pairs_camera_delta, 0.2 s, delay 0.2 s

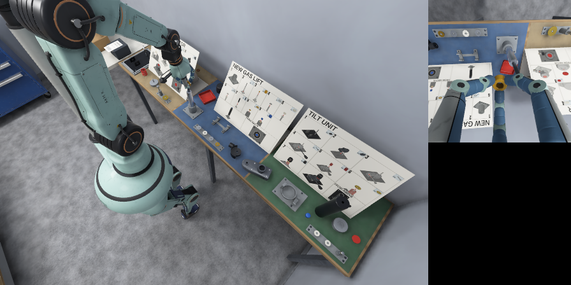R -125 -278 912, 16 31 94, -23 -91 34, 19, tips 0 -17 146, 15 9 146, -15 8 146. Base. Camera 936, -4 -49 -87

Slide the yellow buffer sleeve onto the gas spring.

position x=-10 y=-70 z=-6 rotation rx=-11.1 ry=-5.8 rz=+3.3 grip=-15 thumb thumb_x=+0 thumb_y=+9 thumb_z=-4 index index_x=-12 index_y=-7 index_z=-7 middle middle_x=+12 middle_y=-7 middle_z=-7 | base forward=+0 left=+0 turn_left=+0.0
